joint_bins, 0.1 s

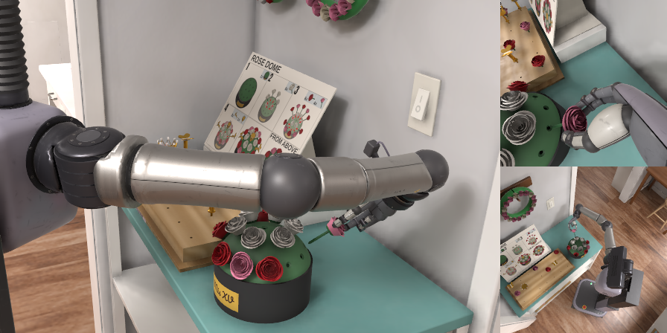R joints 99 74 70 58 -43 -88 -8, 437 -397 991, -50 64 -59, 84 20 -50, 35, tips 13 14 104, 20 62 105, 5 63 106, -8 36 47. Torso joints 797. Base. Camera -460 -766 1503, 78 50 -39, 55 -84 3

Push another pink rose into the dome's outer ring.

128 129 128 130 128 129 128 66 128 128 128 128 128 128 128 128 128 128 128 128 128 128 128 128
